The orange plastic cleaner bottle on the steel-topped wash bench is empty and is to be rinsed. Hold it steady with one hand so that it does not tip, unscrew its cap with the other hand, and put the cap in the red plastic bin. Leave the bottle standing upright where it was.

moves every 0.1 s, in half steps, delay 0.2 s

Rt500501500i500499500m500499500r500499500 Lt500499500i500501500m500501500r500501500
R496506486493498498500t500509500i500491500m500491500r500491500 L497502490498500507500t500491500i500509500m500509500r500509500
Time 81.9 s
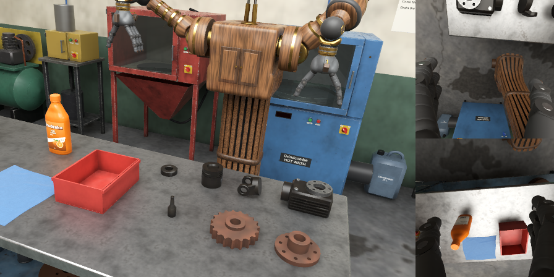C522 R412552624500600500594500466126t500425645i523574647m500574647r477574647e419501709 L603570542500600500406500535126t500576645i523426647m500426647r477426647e649475604

R493518467486494495500t500512500i500488500m500488500r500488500 L493508475496502518500t500488500i500512500m500512500r500512500
R487530443475490492500t500511499i500489499m500489499r500489499 L491516457494502531500t500489500i500511500m500511500r500511500
R484538424466486488500t500508499i500497499m500497499r500497499 L491520442492502539500t500491500i500511500m500511500r500511500
R479544412457484486500t500503500i500496500m500496500r500496500 L490522437489504546500t500493500i500511500m500511500r500511500
R473552404451482488500t500503502i500496501m500496501r500496501 L490524437487502551500t500494500i500511500m500511500r500511500
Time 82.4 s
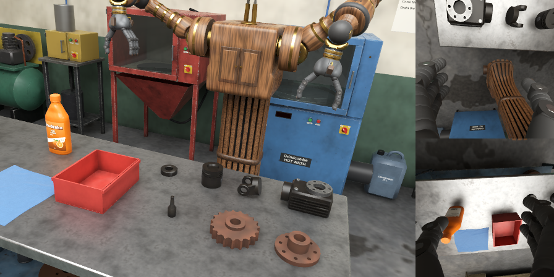C522 R410558612507598483596488474105t500438645i523561647m500561647r477561647e415507707 L601573533479598496409482536105t500563645i523440647m500440647r477440647e660485601

R468558403447484487500t500498500i500497500m500497500r500497500 L490524439485500554500t500494500i500511500m500511500r500511500
R469558407445486488500t500502500i500500499m500500499r500500499 L493522442483498554500t500493499i500510500m500510500r500510500
R475556413444490492500t500511501i500494501m500494501r500494501 L495522448482494550500t500492499i500504500m500504500r500504500
R484552424448496493500t500502499i500501500m500501500r500501500e486614493 L496522453483492546500t500491500i500504500m500504500r500504500
R487548433450498492500i500501500m500501500r500501500 L496520460482490542500t500490500
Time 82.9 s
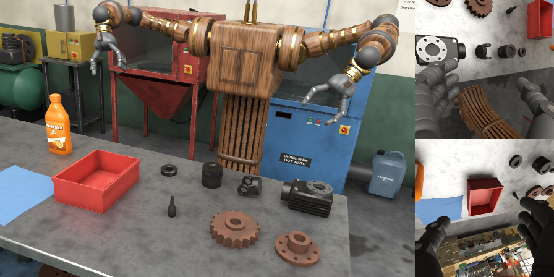C522 R402573586523577441595470498098t500441646i523557647m500557647r477557647e407534704 L598580516435574483427445541080t500553645i523456647m500455647r477455647e679517598

R485544444455502495500e501564498 L495520466484488539500t500497500i500504500m500504500r500504500
R487542452458506497500e506582498 L494518470485488537500t500501500i500501500m500501500r500501500
R490542455458510497500 L494516470485486537500t500497500e510596516
R490544453455516495500 L490518471484482539500t500492499i500504499m500504499r500504499e503602518
R486548456455524495500 L488520470485478543500t500496500i500500499m500500499r500500499
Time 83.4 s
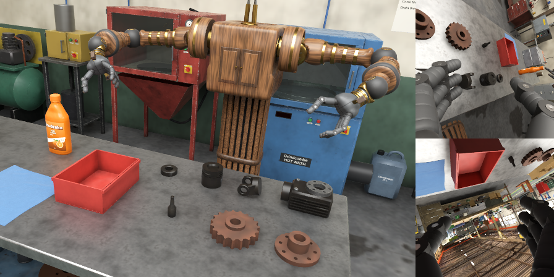C522 R399585570524544414594467509099t500441645i523558647m500558647r477558647e407560703 L596584506415541466447428544072t500548645i523458647m500458647r477458647e685547601

R490546461455530493500 L486518469485472545500i500499500m500499500r500499500
R492542469457536493500 L484516469487468545500t500501500
R494534477461540492500 L480514470489466544500
R495528483465538493500 L478510471492468541500
R496518491478528495500 L482504480497476528500
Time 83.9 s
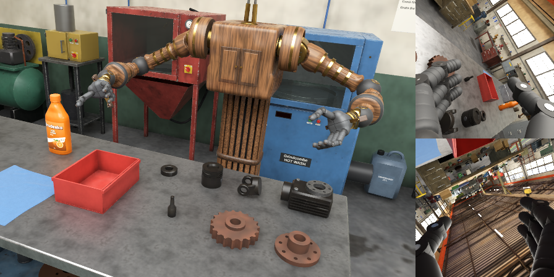C522 R396596560497505400592462495099t500440645i523558647m500558647r477558647e421594700 L592588497420499440469416544068t500544645i523458647m500458647r477458647e678585608

R497506497487516497500 L489500488500484515500
R499500498489512499500 L492500492501490510500
R500502500491512498500 L492500492501490512500
R499504498493510498500 L494500491501490512500
R499504496495510497500 L492502492501490510500
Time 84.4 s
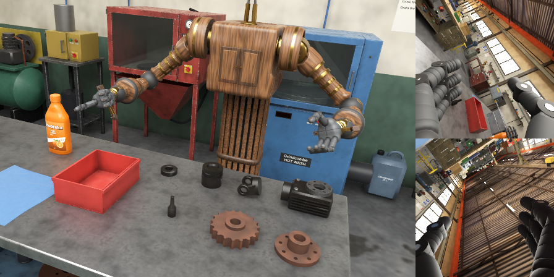C522 R395599558479490403589458485099t500440645i523558647m500558647r477558647e431607697 L589588493432485428478411540068t500544645i523458647m500458647r477458647e667601611

R499504498493512496500 L491500490501490510500
R500502500493512496500 L490500492499490511500
R500500500493512498500 L492500492501490510500
R500500500496512499500 L492498492503492510500
R500502500496512499500 L490498492503492510500
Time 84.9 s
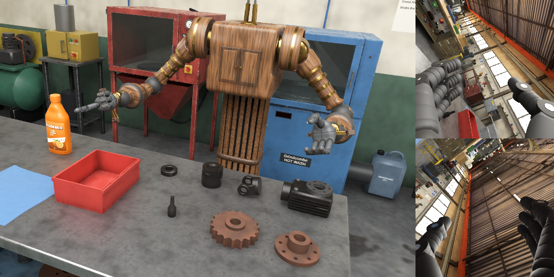C522 R394599558468485406586454478099t500440645i523558647m500558647r477558647e437613694 L586589490441479422483409538068t500544645i523458647m500458647r477458647e659610612

R498502501495512497500 L489498490503490510500
R498502501495512497500 L489498490502492508500
R498500501495512497500 L490498492502492508500
R500500500494510500500 L492498492503490510500
R500500500494510500500 L492496492503490510500
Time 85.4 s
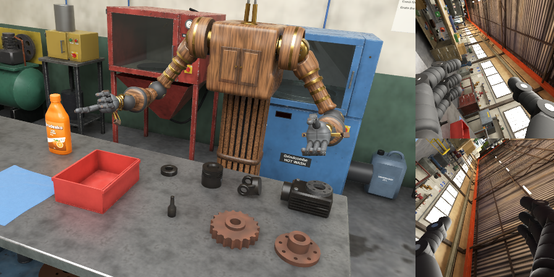C522 R394600558457482412582451471099t500440645i523558647m500558647r477558647e442618691 L584588487450476417488407535068t500544645i523458647m500458647r477458647e650616612

R498500499495514497500 L487496489505490511500
R496502499493530496500 L467494476511482520500
R494504502492546494500 L447492462520472530500
R492506500496552493500 L428488455529468532500
R491506498502554491500 L415484452534470528500
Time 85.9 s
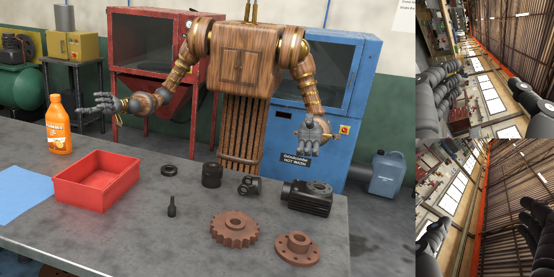C522 R392600558437478426572446455099t500440645i523558647m500558647r477558647e454626682 L577587481469476408500403525068t500544645i523458647m500458647r477458647e628626609

R491508498510554489500 L403480455540476518500
R491510498517552485500 L396476457544482511500
R491512498523550484500 L389472463548490502500
R489514499528550482500 L387472470551496491500
R488516501532548479500 L387470480553502482500
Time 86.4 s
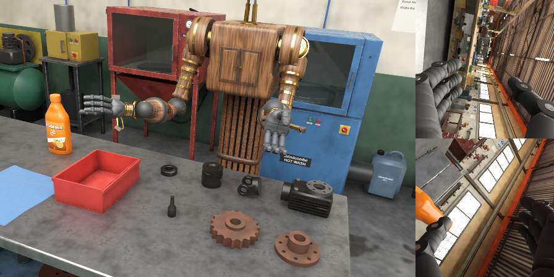C522 R389603558407493464534448422099t500440645i523558647m500558647r477558647e472629657 L550582468491511401513402488068t500544645i523458647m500458647r477458647e581619595

R486516504535544476500 L388464492552508478500
R486514510536542472500 L392460508554512478500
R487514514536540470500 L400456520555514479500
R490514517534536470500 L415456531549516483500
R492514519528532474500 L429462535544514486500
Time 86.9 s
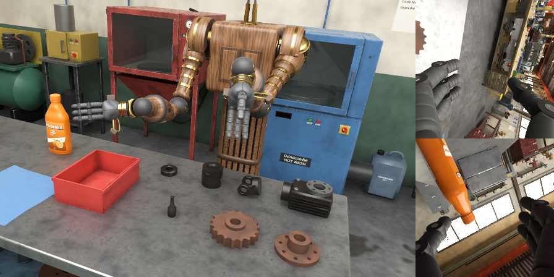C522 R385609561402520507488476404099t500440645i523558647m500558647r477558647e471619634 L519573468491559420492419442068t500544645i523458647m500458647r477458647e555588577

R496512516523526477500 L447470535537510492500
R497510513516520481500 L463476532528508495500
R499504511508510490500 L480486520516504498500
hold
hold
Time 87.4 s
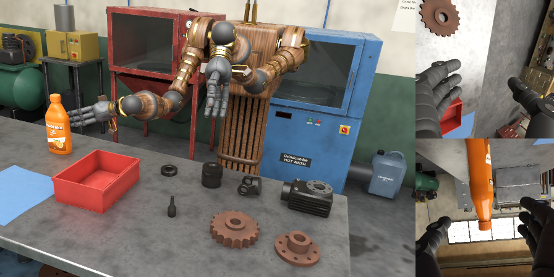C522 R384612565412534533465500406099t500440645i523558647m500558647r477558647e466610624 L506566476491580441480441422068t500544645i523458647m500458647r477458647e550567571

R502500499500500500500 L502498501
hold
R498500501t500503500i500498500m500498500r500498500
R483506507t500505500i500495500m500495500r500495500 L488496509506504498500
R466514513t500505500 L475490521514508496500
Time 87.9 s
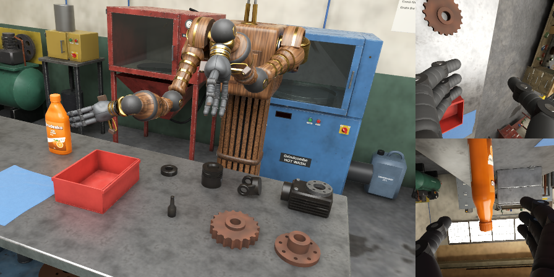C522 R384612565412534533465500406099t500441645i523558647m500558647r477558647e466610624 L506566476491581442480441422068t500544645i523458647m500458647r477458647e550567571

R448524522500502500500i500495500m500495500r500495500 L464480534521512494500
R434530526i500495500m500495500r500495500 L456476547528514495500
R425532528t500502500i500495500m500495500r500495500 L458470559531514494500
R423534531t500503500i500495500m500495500r500495500 L463466570533516491500
R431532528t500504500i500495500m500495500r500495500 L473466571532516489500
